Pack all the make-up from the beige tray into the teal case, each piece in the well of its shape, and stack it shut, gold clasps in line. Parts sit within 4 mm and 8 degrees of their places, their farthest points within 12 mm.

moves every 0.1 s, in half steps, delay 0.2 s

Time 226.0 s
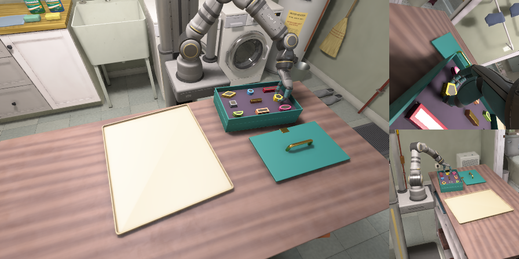C549 R594637414484599497519500402028t512518605i520559606m505560605e531553469

Rt500498500i500502500m500503500
Rt500496500i500506500m500505500
Ri500504500m500503500
Rt501498500m500501500
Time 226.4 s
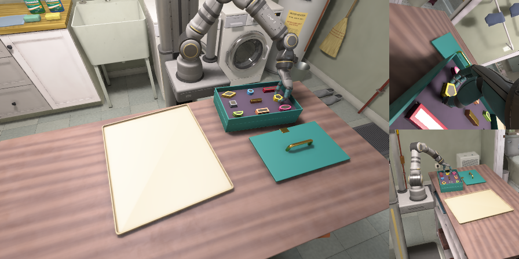C549 R594637414484599497519500402034t512516605i520562606m505563605e531553469

hold
R498498499
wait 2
R498486499
R499472494t500504500i500496500m500497500
R500456477t500504499i500497499m500499500
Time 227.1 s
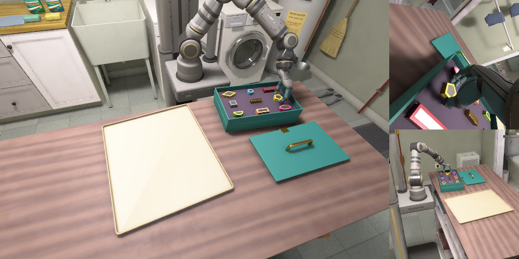C549 R594637414484599497519500402038t513514605i520564606m505564605e531553469

R503448456501498498500t500508498i500495499m500497499
R508450424500496494500t500503500i500497500m500497500
R511460398502494491500t500503500i500498500m500498500
R510476378501494489500t500499500
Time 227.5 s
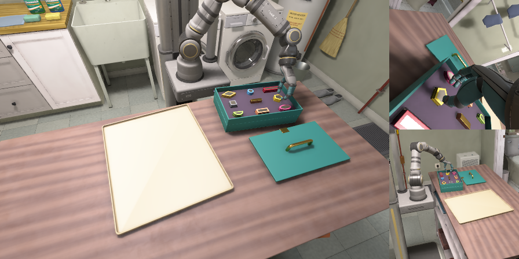C549 R595629407486599497520500402027t513520604i520559605m505561605e529552467

R512488369501494489500t500502500i500498500m500499500
R512500367501494489500t500499500i500501500
R512510369501492489500i500501500
R513522371501492489500i500501500
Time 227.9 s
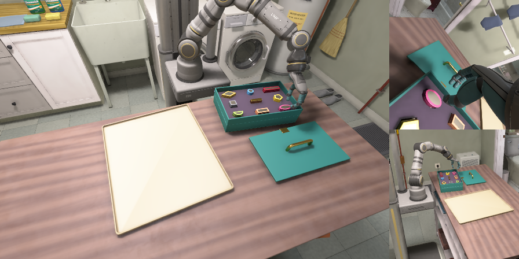C549 R598627386491600498523500403026t513521604i520559605m505560605e533556459

R511530373501492489500
R510538384503494489500
R508540399501494489500
R506536424502496491500
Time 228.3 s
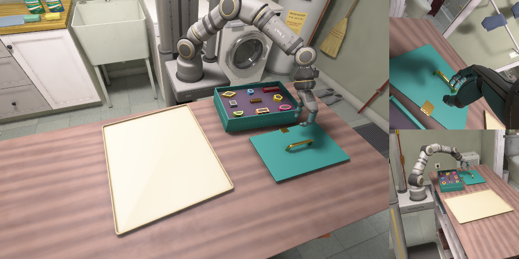C549 R600631368496600499527501404027t513520604i520559605m505559605e538564446

R503530448
R501518473501498496500
R501508487
hold
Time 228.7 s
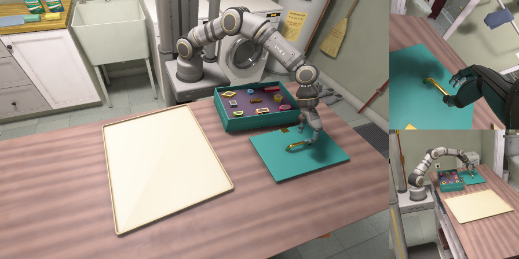C549 R601637357500600500529501404027t513520604i520559605m505559605e539571438

hold
hold
R498508499
R498518499
R498532499
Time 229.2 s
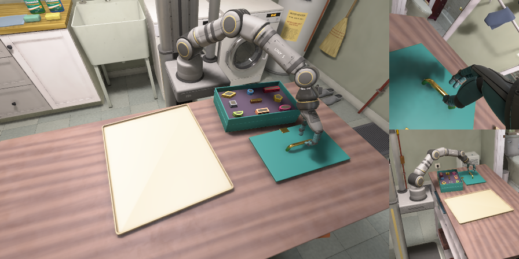C549 R601637357500600500529500404027t513520604i520559605m505559605e539572437

R500536500t500502500i500498500m500498500
R498534500t500504500i500495500m500496500
R498528500m500496500
Rt500503500i500495500m500496500
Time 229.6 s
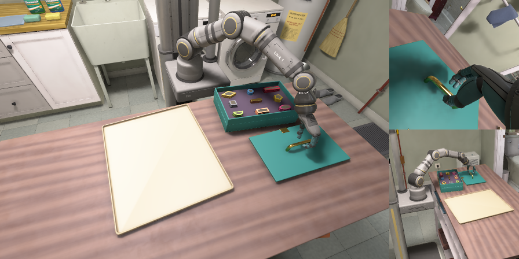C549 R601643357500600500529500404022t513522604i520556605m505557605e540573437

R500508498t500503500i500495500m500496500
Ri500495500m500496500
Rt499503500i500495500m500496500
R498500500t499503500i500495500m500496500
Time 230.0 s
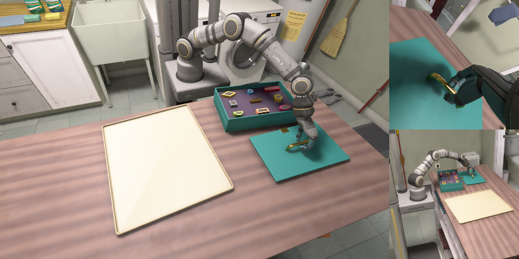C549 R601645357500600500529500404013t513525604i520550605m505552605e541574436

Rt500503500i500495500m500496500
Rt500504500i500500499m500495500
Rt500499500i499500499m500495500
Rt500504499i499496499m500499499
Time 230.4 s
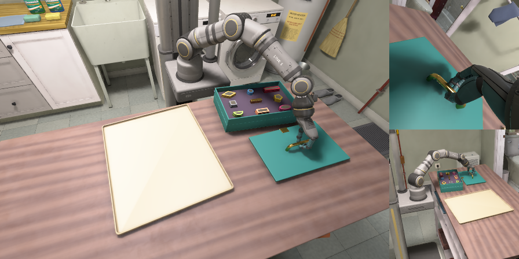C549 R601645357500600500529500404008t513527604i521548606m505548605e541574436

Rt501511496i498492498m500497497
R498492499t502518494i498490497m500494496
R498482499
R498464499i498491497m499493497
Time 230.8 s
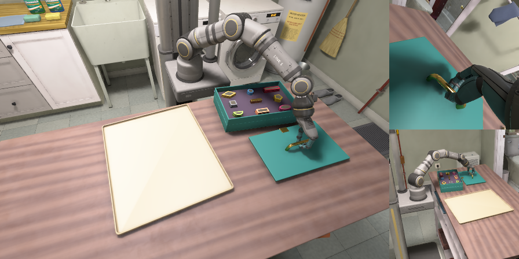C549 R601645357500600500529500404006t513528604i520546605m505547605e541574436

R498442500i498490496
R497420503500502500500
R495406505
R492400508500504500500
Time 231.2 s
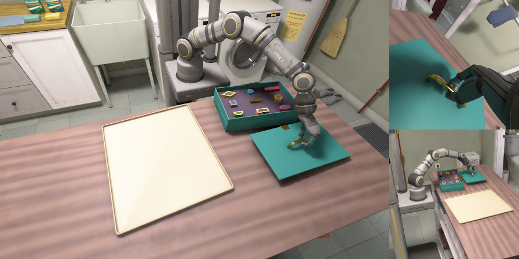C549 R601638357500600500529500404005t512529604i520546605m505547605e539572437

R489398513
R483402521500504500500
R479404530
R471412542500504500500
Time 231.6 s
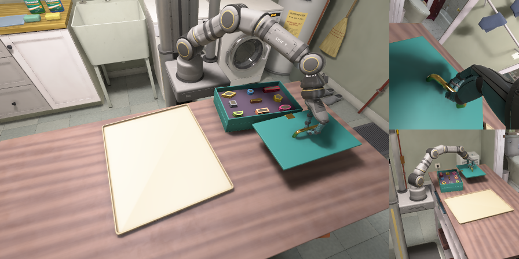C549 R600622359500600500527500404005t512529604i520546605m505547605e536567440

R464422554
R456440565500504500500
R450458572
R446478580502504500500
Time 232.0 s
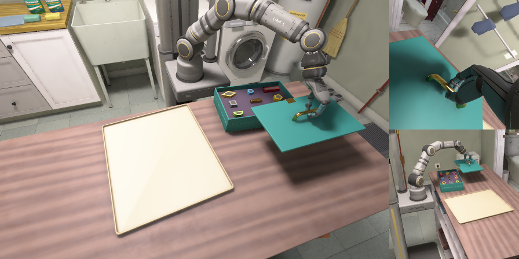C549 R595609367500600500526500403005t512529604i520546605m505547605e530558447

R444494582502504500500
R445508584
R446518582500504502500
R448526581500504502500
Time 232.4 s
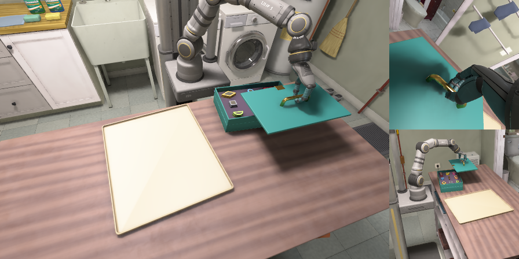C549 R585608382501600500523500403005t512529604i520546605m505547605e520549457

R450530579
R449534577502504500500
R449534577
R451534574502504500500
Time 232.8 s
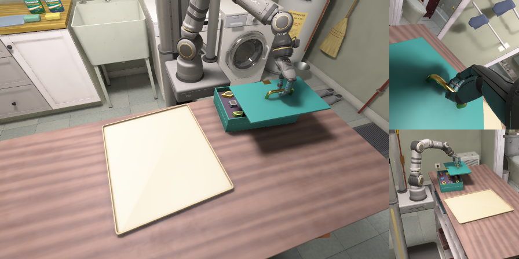C549 R578612393500600500521500402005t512529604i520546605m505547605e509545464

R454532569
R461528557
R470520543500502502500
R480512526
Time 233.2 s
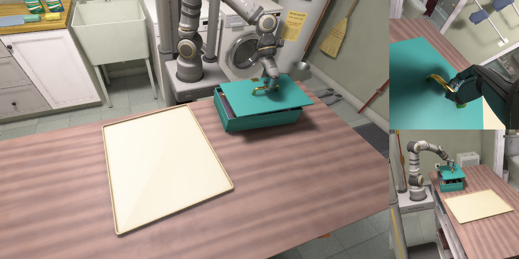C549 R571618405501600500520500402005t512529604i520546605m505547605e499543468

R489504513
hold
hold
hold
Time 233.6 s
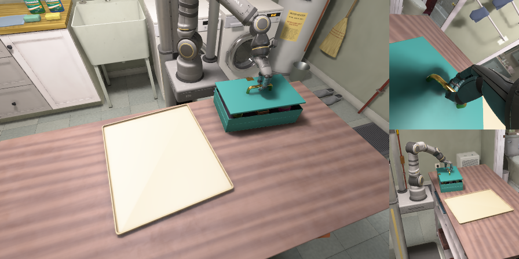C549 R568620409500600500519500402005t512529604i520546605m505547605e497543469

R500506498500504498500
R501514496500506498500
R501520496500506498500
R501518496500504498500
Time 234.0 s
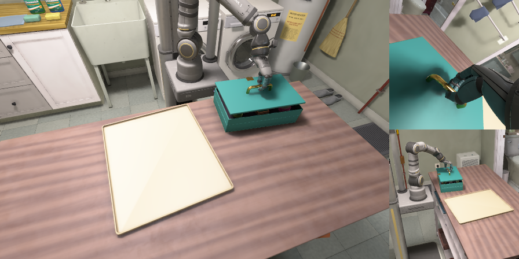C549 R569621409501600500517500401005t512529604i520546605m505547605e497543469

R500514498
R498510499
R498506499
R498504499
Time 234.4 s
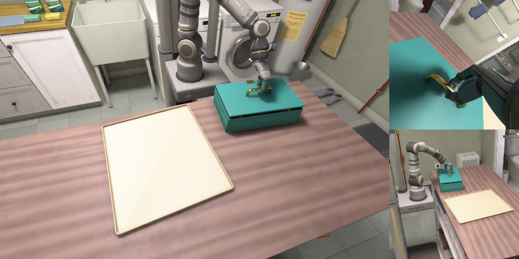C549 R569624409501600500516499401005t512529604i520546605m505547605e499543468

R500506498
R500508498
hold
hold
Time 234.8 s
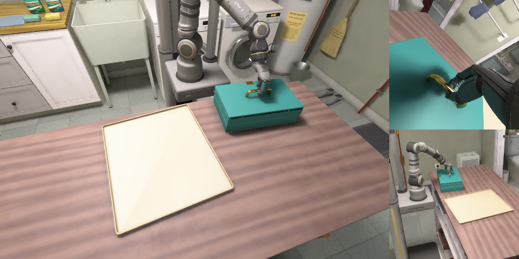C549 R569625408501600500516499401005t512529604i520546605m505547605e500543468

hold
hold
R498498499t501508497i499495498m500497498
Rt499500500i500499500m500499500
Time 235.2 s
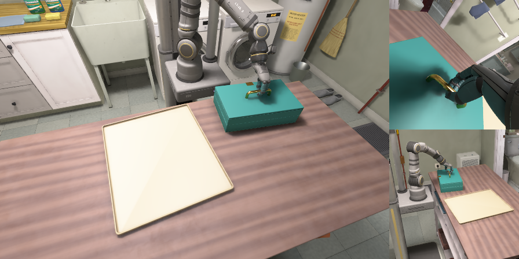C549 R569626408501600500516499401006t512528604i520546605m505547605e500544468

Rt500499500i500501500m500501500
Rt500499500i500502500m500502500
Rt500499500i500502500m500502500
Rt500498500i500503500m500503500
Rt501492500i500510500m500509500
Ri500510500m500509500
Rt501496500
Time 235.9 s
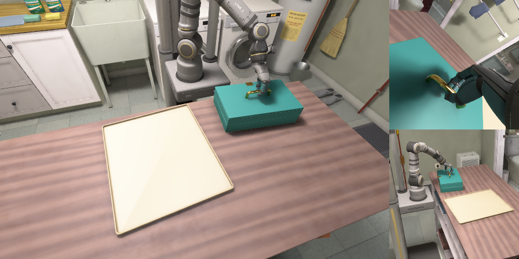C549 R569626408501600500516499401013t512525604i520550606m505551605e500543468

hold
R500496498
R500484498
R498466499
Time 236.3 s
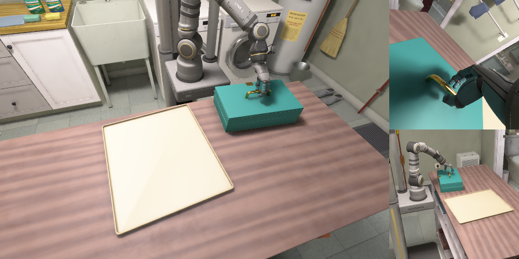C549 R569626408501600500516499401027t513519604i520559606m505559605e500543468

R498440499
R498418499t500498500i500503500m500503500
R498404500t500492500i500508500m501508500
R500404500t500487500i500513500m500513500
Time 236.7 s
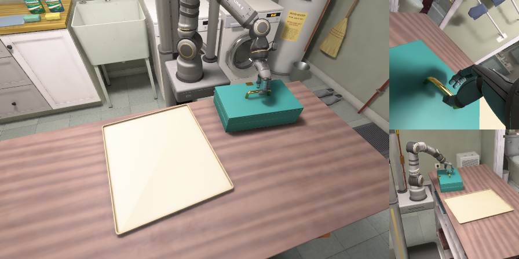C549 R569618408501600500516499401028t513519604i520560606m505560605e496543469

R500420500500500502500t500483500i500516500m500516500
R500440498t500482500i500518500m500518500
R500466498m500514500
Rt500492500i500507499
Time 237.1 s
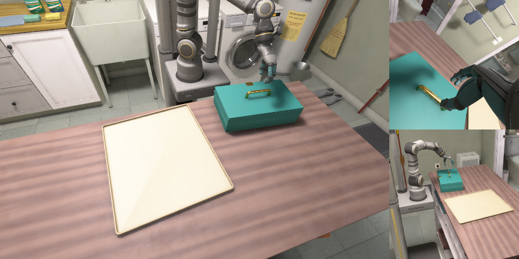C549 R569605409501600500516500401058t513504605i520575606m505575605e493543470

hold
hold
hold
hold
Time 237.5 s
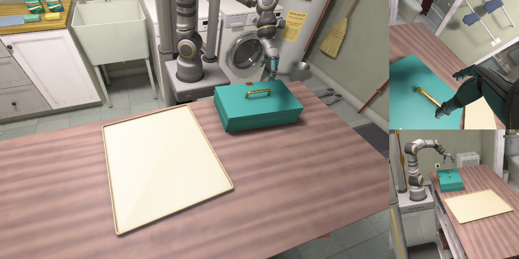C549 R569602409501600500516500401078t513494605i520583606m505586605e493543470

hold
hold
hold
hold
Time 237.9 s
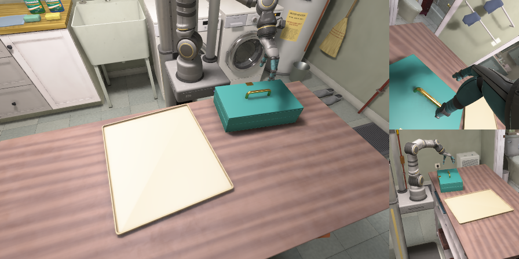C549 R569602409501600500516500401078t513494604i520583606m505586605e493543470

hold
hold
hold
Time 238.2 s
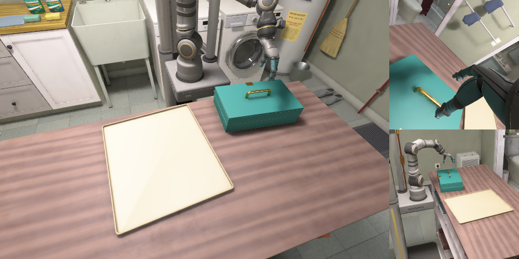C549 R569602409501600500516500401078t513493604i520583606m505586605e493543470

hold
hold
hold
hold
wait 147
done
